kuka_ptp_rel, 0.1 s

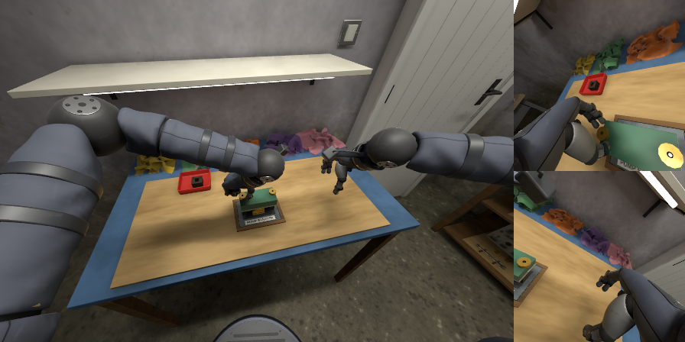R joints 121 64 -119 128 65 -64 70, 491 -244 185, 0 1 -100, 100 0 0, 70, tips 15 4 124, 24 89 125, 6 89 125, -10 40 66, -21 39 60. L joints 105 8 -112 102 79 -97 144, 492 33 122, 0 -1 -100, -62 -78 0, 30, tips 15 -24 124, 24 -69 126, 6 -69 126, -10 -40 66, -22 -39 59. Torso joints 650. Base. Head -2 43. Camera 133 -3 566, 73 -2 -69, -3 -100 0

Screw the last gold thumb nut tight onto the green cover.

R: GRIP(70.2)
L: GRIP(30.6)
